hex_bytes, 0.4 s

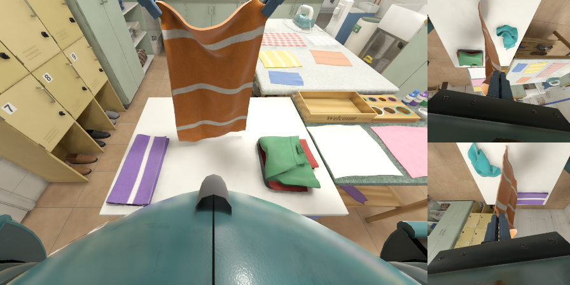R 110 76 409, -49 84 25, 1 29 -96, 4. L -119 79 409, 49 84 25, 1 -29 96, 3. Base. Head 0 52. Camera 1335, 0 78 62, 100 0 0

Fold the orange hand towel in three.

800800800800800800FFF800800800800800800FFB800800800800800
